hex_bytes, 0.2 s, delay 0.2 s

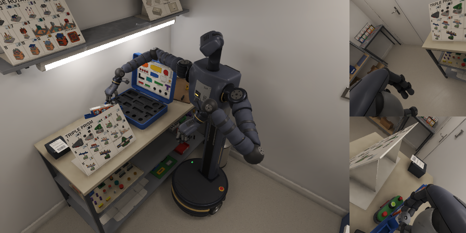R -439 984 1349, 0 100 0, -66 0 -75, 17, tips 15 31 124, 24 63 125, 5 63 124, -10 40 61, -21 40 55. L 71 803 790, 1 100 0, 94 -1 33, 21, tips 15 -29 125, 24 -65 125, 7 -65 125, -10 -41 66, -21 -39 60. Base. Camera 1192, 1 64 77, 100 -2 0

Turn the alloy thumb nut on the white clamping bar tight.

8087FB803804801B1CFA18017E480D7FD80C80680080E8078008008007FE8077F1800800800800800800C68800800800800800800800800800800800800800800800800800800
